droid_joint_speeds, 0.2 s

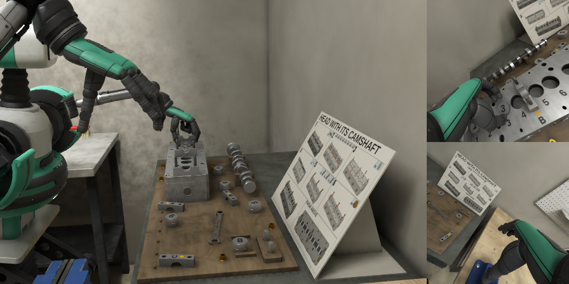R joints 138 84 -73 122 -79 106 -141, 351 -317 1214, 1 0 -100, 100 1 1, 96, tips 15 -12 123, 21 106 124, 4 106 125, -13 107 122, -28 104 102. L joints 111 107 -93 119 86 -61 15, 432 442 977, 2 -8 -100, -100 -1 -2, 34, tips 14 -22 125, 24 -71 125, 6 -71 125, -10 -42 56, -22 -42 51. Torso joints 215. Base. Camera 465 -941 1341, 5 97 -26, 100 -6 -5

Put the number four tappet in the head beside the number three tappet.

[-0.01, 0.01, -0.01, 0.01, -0.01, -0.01, -0.01, 0.00, 0.000, 0.000, 0.000, 0.000, 0.000, 0.000, 0.000, 0.000, 0.000, 0.000, 0.000, 0.000, 0.000, 0.000, 0.000, 0.31, -0.18, 0.14, -0.01, -0.03, -0.49, 0.29, 0.52, 0.000, 0.021, 0.000, 0.000, -0.023, 0.000, 0.000, -0.023, 0.000, -0.001, 0.009, 0.029, 0.003, 0.010, 0.026, 0.004, 0.000, 0.000, 0.00]
